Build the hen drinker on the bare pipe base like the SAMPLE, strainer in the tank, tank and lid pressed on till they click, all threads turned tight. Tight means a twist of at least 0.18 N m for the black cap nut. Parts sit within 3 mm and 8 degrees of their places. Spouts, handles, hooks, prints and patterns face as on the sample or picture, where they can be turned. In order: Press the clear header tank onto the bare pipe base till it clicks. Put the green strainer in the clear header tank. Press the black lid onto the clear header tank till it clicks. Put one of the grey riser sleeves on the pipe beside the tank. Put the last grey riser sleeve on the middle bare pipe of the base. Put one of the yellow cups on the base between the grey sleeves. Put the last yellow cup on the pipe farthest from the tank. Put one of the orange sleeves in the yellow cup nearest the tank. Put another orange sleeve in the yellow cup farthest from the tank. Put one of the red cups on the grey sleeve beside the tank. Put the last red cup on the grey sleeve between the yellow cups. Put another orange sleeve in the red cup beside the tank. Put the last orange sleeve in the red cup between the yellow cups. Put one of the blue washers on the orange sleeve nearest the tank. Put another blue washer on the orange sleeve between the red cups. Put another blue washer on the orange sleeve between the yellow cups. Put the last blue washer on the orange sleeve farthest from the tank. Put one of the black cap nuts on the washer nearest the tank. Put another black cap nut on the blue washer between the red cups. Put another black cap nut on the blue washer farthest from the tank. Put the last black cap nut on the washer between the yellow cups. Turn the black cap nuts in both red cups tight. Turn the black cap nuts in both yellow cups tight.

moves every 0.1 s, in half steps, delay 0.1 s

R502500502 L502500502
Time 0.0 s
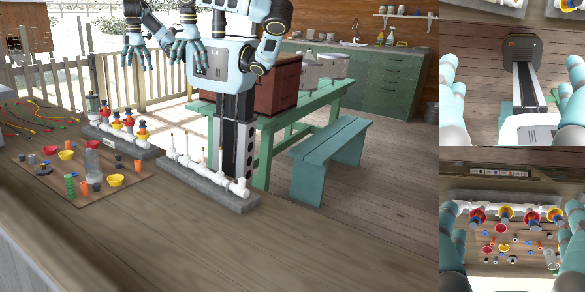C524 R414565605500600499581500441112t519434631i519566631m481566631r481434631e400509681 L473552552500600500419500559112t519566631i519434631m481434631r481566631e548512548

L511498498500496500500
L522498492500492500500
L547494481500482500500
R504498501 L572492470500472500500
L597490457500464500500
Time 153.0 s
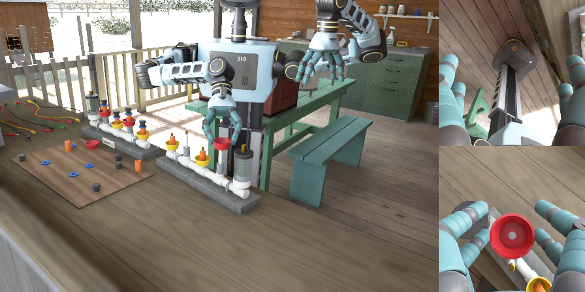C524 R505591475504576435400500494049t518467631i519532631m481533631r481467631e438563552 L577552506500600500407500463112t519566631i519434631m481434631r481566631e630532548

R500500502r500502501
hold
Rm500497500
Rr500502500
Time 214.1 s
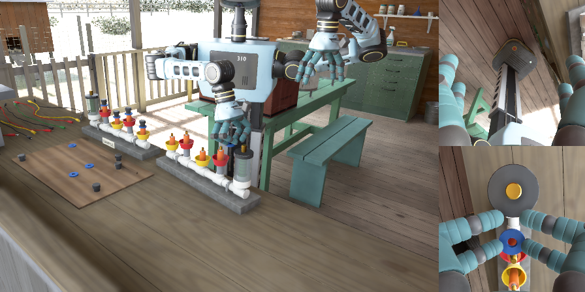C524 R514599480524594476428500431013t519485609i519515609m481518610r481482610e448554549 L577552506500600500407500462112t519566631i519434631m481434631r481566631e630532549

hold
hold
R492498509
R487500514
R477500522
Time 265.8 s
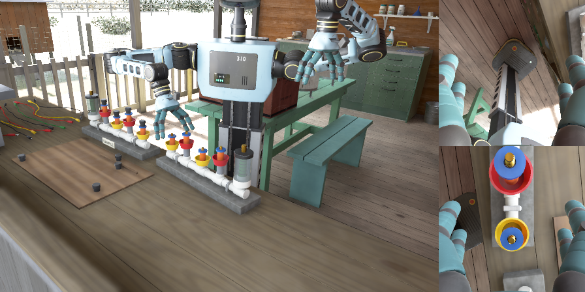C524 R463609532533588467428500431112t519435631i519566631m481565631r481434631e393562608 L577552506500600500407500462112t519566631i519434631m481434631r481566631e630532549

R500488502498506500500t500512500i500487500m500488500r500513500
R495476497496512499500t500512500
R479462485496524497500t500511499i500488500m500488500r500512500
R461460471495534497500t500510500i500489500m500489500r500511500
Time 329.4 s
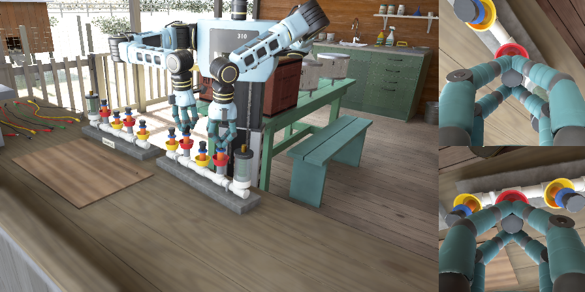C524 R474600521507600505555500416000t519495630i519506631m481506632r481495631e412543569 L503600490500600509600500506000t519505629i519494629m481495630r481505630e566512516

R500500502500654500500t500524484i500464471m500462469r500537470 L500498500500654500500t500500502i500500502m500501501r500499501e491520496
R500500502500660500500t500527481i500461466m500459464r500540465 L500498500500660500500
R502500502500664500500t500529479i500458461m500457459r500542461 L500500502500664500500t499499502i500502502
R502500502500664500500e497502504 L500500502500664500500t499495498i500509496m500510495r500489495
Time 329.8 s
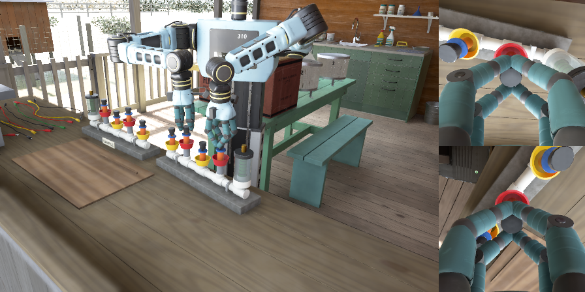C524 R474600521508600498481500402000t519496629i519505631m481505631r481496631e410544571 L503600490505600506576500435000t519506631i519492631m481493631r481506631e565515515

R502500502500664502500 L499502504500664500500t500482489i500528482m500529481r500471481
R502498502500664502500 L502500502500664500500t500472480i500541465m500541465r500458464
R502498502500664502500 L501500504500664500500t500471478i500543461m500543460r500456459
R502500502500664502500 L504500503498664500500e519502498
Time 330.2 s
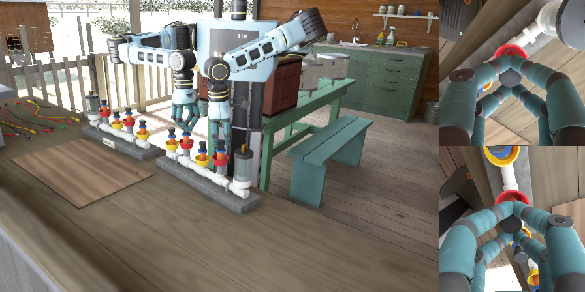C524 R474600521504600493411500453000t519496629i519505631m481505631r481496631e410544571 L503600490508600500496500400000t519503630i519494631m481496631r481505631e566517514

R504500503498664502500 L504500503498664500500m500542461
R502500500498666502500 L504498503498664500500
R502500500500666502500 L505498503500664500500
R502500500500664502500 L506500501500664500500
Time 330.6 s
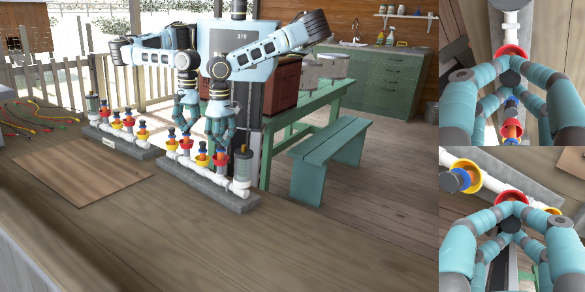C524 R474600521497600492408500540000t519496629i519505631m481505631r481496631e413546569 L503600490505600493420500440000t519503629i519494631m481496630r481505631e569518514

R502498498500664502500 L506500501500664500500
R502498498500664502500 L506500499500662500500e531516496
R502500498500664502500 L504500499498662500500
R500500498500664502500 L505498497500662500500
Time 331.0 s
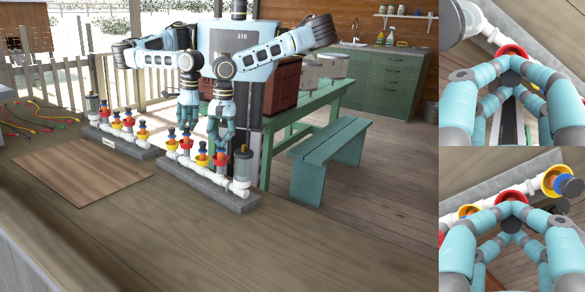C524 R474600521492600499485500599000t519496629i519505631m481505631r481496630e417549566 L503600490497600492407500536000t519503629i519494631m481496630r481505631e576521513

R500500500500664502500e509508494 L505498497500664502500
R500500500500664502500 L505500497500664500500
R498500500500664502500 L503500496500664502500
R498500500500664500500 L503500496500664500500e500518498
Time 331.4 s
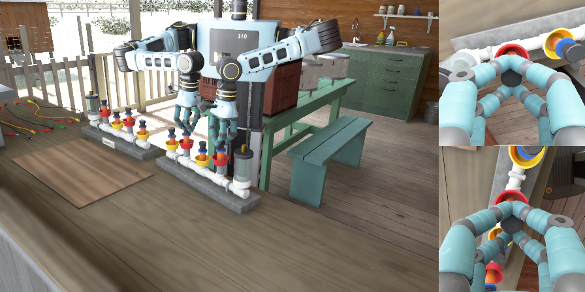C524 R474600521494600505568500574000t519496629i519505631m481505631r481496630e418551565 L503600490492600497469500595000t519503629i519494631m481496630r481505631e579525512

R498498500500664500500 L500500498500664500500
R498500502500664500500 L500500498500664500500
R498500502500656500500 L500500498500656500500
R498500502500614500500 L502500498500614500500
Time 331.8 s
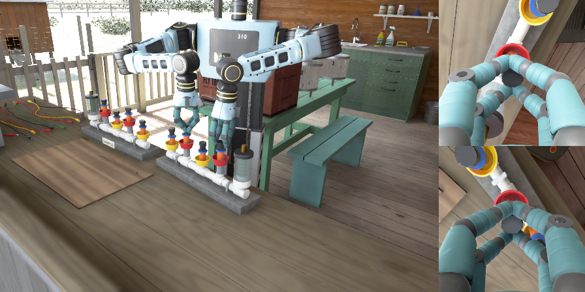C524 R474600521500600508600500505000t519496629i519505631m481505631r481496630e417553567 L503600490493600504545500589000t519503629i519494631m481496630r481505631e578527512

R500500502502566500500 L502500500500566500500
hold
R500498502500510500500
hold
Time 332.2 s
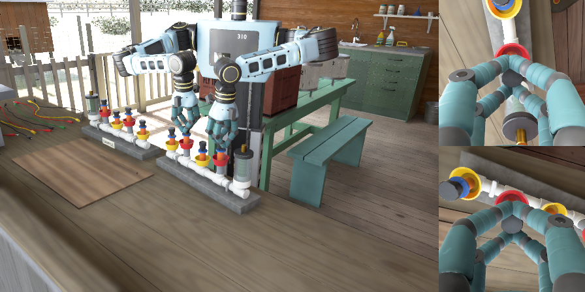C524 R474600521504600508590500457000t519496629i519505631m481505631r481496630e416555568 L503600490495600506582500557000t519502629i519494631m481496630r481505631e577529512

hold
hold
R500500502500496500500t499528480i500459462m500457460r500541462 L502498500500496500500t499473480i500542462m500541462r500457460
R500500502500486500500t499520487i500468475m500466473r500532475 L502498500500484500500t499481488i500533475m500532475r500466474
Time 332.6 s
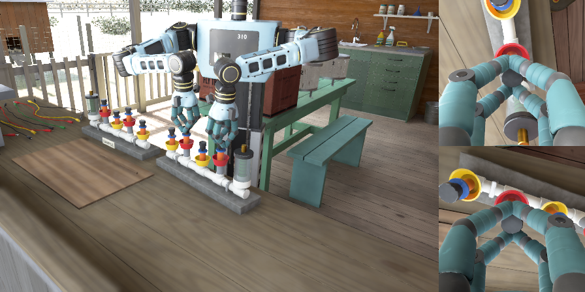C524 R474600521504600507589500455000t519496629i519505631m481505631r481496630e416555568 L503600490495600507583500555000t519502629i519494631m481496630r481505631e576529512

R502500502500444500500t500502497i500491493m500490492r500509493 L502498500502442500500t499499497i500511492m500509493r500490492
R502498500500398500500t500489501i500510500m500509499r500489500 L502500500502396500500t499513502i500492500m500490500r500509500e510488502
R502498500500360500500t500487502i500511501m500512500r500487501 L504500501500360500500t500513502i500489501m500488501r500512500
R502498500500344500500i500510501 L504498503500342500500
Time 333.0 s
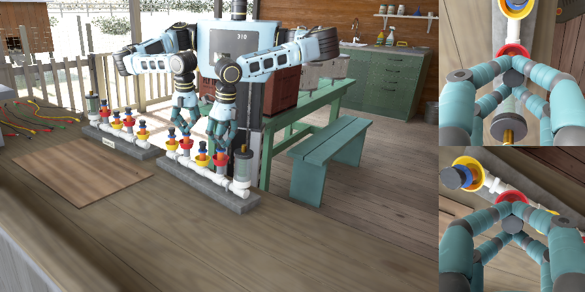C524 R474600521500600508600500496006t519488630i519511630m481510630r481490630e417553567 L503600490493600504552500585006t519512630i519490630m481490630r481510630e578527512

R504498503500338500500i500508501 L503498505500338502500t500507501i500493501m500493501
R503498505500336500500i500503500 L501498504500336502500t500502500e499474504
R503498505500334498500m500501500r500499500 L501498506500336502500
R501500504500334498500 L499498504500334500500
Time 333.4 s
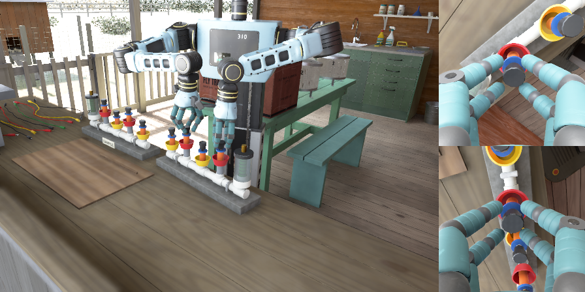C524 R474600521494600505566500575018t519483631i519517631m481517631r481483631e417550565 L504600490492600497467500594018t519518631i519483631m481483631r481517631e579524512

R501500504500336500500 L499498504500334500500
R501500504500336500500 L499498504500334500500
R501498504500336500500 L499500504500336500500
R501498504500336500500 L499498504500336500500e464480505
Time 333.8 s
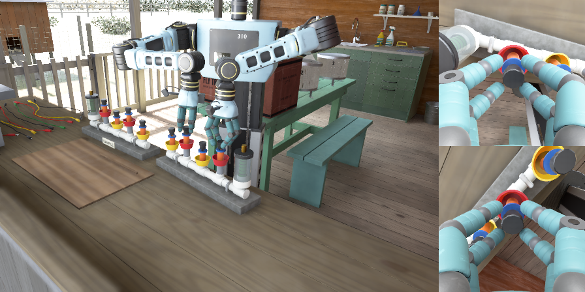C524 R474600521492600499493500600018t519483631i519517631m481517631r481483631e417548566 L503600490497600492410500543018t519517631i519483631m481483631r481517631e576521513

R499498504500336500500 L500498502500336500500
R499498504500334500500 L500498502500334500500
R497500504500334498500 L498498502498334500500
R497500504500334498500 L500498500498334500500
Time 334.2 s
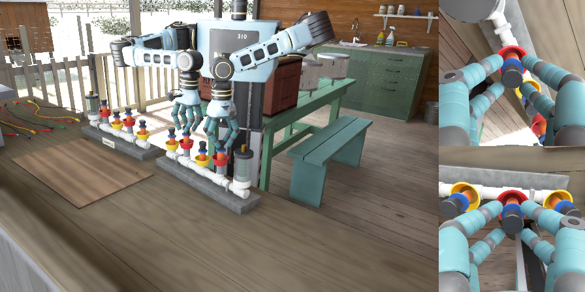C524 R474600521495600493418500557018t519483631i519517631m481517631r481483631e414546568 L503600490504600493410500456018t519517631i519483631m481483631r481517631e571518513

R500500502500336498500 L500500502498336500500
R500498502500336498500 L500500502500336500500e474494505
R500498502498336498500 L500500500500336500500
R500498502498336498500 L500498500500336500500
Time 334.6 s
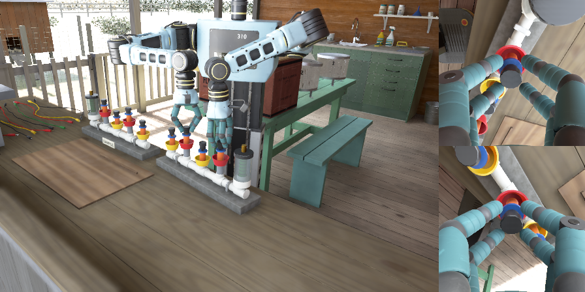C524 R474600521502600492404500471018t519483631i519517631m481517631r481483631e411545570 L503600490508600498478500402018t519517631i519483631m481483631r481517631e567518514

R500498500498336498500 L502498500500336500500
R500498500500334500500 L502498500500334500500
R500498500500334500500e506488491 L504498501500334500500
R502498500500334500500 L504498501500336500500
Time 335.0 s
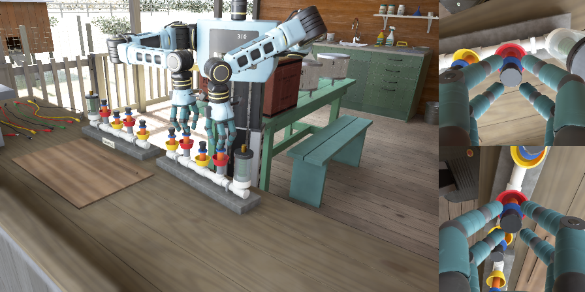C524 R474600521508600497463500407018t519483631i519517631m481517631r481483631e410544571 L503600490507600505563500422018t519517631i519483631m481483631r481517631e565516515

R502498500500336498500 L504498501500336500500
R502500500500344498500 L504498501500344500500e503478507
R502500500500386498500 L504500501500384500500
R502500502500432500500
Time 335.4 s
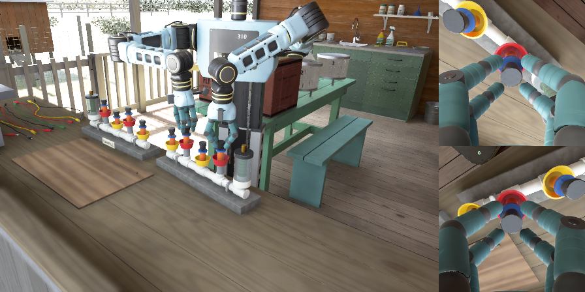C524 R474600521507600504548500412018t519483631i519517631m481517631r481483631e412542569 L503600490500600508600500498018t519517631i519483631m481483631r481517631e566513515

R502498502
L502498502
hold
hold
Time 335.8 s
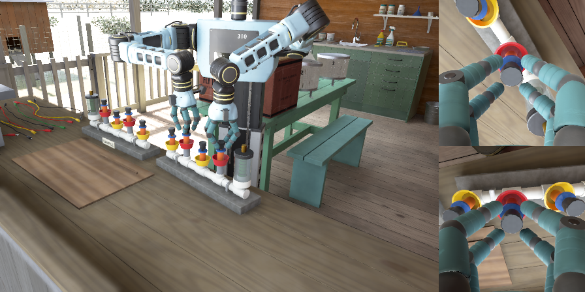C524 R474600521506600506564500423018t519483631i519517631m481517631r481483631e413542568 L503600490499600508598500518018t519517631i519483631m481483631r481517631e566512516

R502500502500502500500t500505500i500495500m500495500r500505500 Lt500495500i500505500m500505500r500495500
R502500502500504500500 L500498502500502502500
Rt500505500m500495500r500505500 L500498502500504502500t500495500i500505500m500505500r500495500
R500500502500506500500t500505500i500495500m500495500r500505500 Lt500495500i500505500m500505500r500495500
Rt500505500i500495500m500495500r500505500 L502500502500504500500t500495500i500505500m500505500r500495500
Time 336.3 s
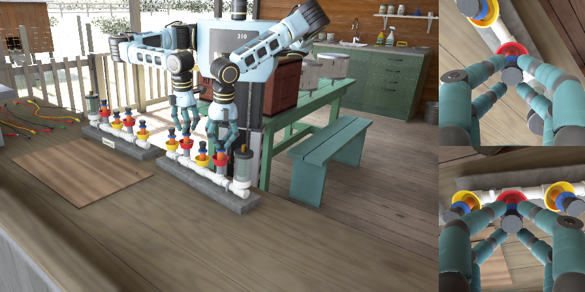C524 R474600521506600506563500423009t519487631i519513631m481513631r481487631e413542568 L503600490498600508599500517010t519513631i519487631m481487631r481513631e566512516

R500500502498506500500t500505500i500495500m500495500r500505500 L502500502500504500500t499500500i500505500m500505500r500495500
Rt500505500i500495500m500495500r500505500 L502500502500506500500t500501500i500500499m500505500r500495500
R502498500500504500500t500504500i500495500m500495500r500505500 Lt500499500i500502500m500503500r500497500
R502498500500506500500t500510495i500485493m500486493r500514493 L502500502500506500500t500488495i500516492m500514493r500486493
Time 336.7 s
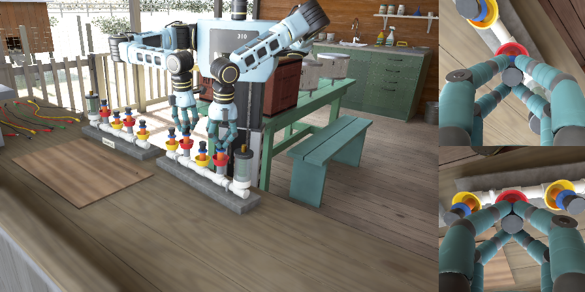C524 R474600521507600505561500421000t519493631i519509631m481508631r481493631e412542569 L503600490498600508599500515005t518511631i519490632m481492631r481508631e566512516

R502498500500516500500t500517491i500475486m500476486r500524486 L502498502500516500500t500482491i500525486m500522486r500478486
R500500502500556500500t500520488i500471481m500471481r500529481 L502498502500556500500t500484492i500524487m500522486r500478487
R500500502500600500500t499521487i500468478m500468478r500532478 L500498500500600500500t500484491i500525484m500526483r500475483
R499500504500636500500t499522486i500466476m500467476r500533476 L500498500500636500500t500482489i500529480m500529479r500471479
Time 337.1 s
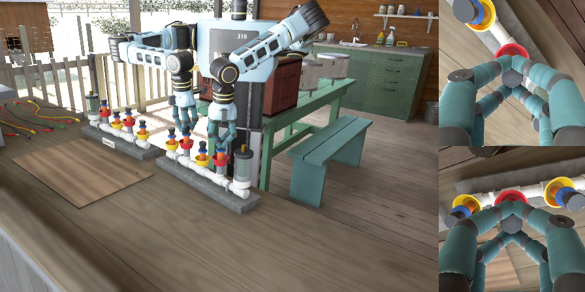C524 R474600521507600504553500415000t519496630i519506631m481505631r481495631e412542569 L503600490499600508600500505000t519505629i519494630m481495630r481505630e566513516

R499500504500654500500t500525484i500463471m500464471r500536471 L500498500498654500500t500479487i500533476m500533475r500467475
R501500504500660500500t500527481i500460466m500461466r500539466 L500498500498662500500t500477485i500536471m500536470r500464471
R502500502500664500500t500529478i500458461m500458461r500542461 L500498502498664500500t499475482i500539466m500539465r500462466
R502498502500664500500 L500498502500664500500t499474481i500540464m500540463r500461464e498510498
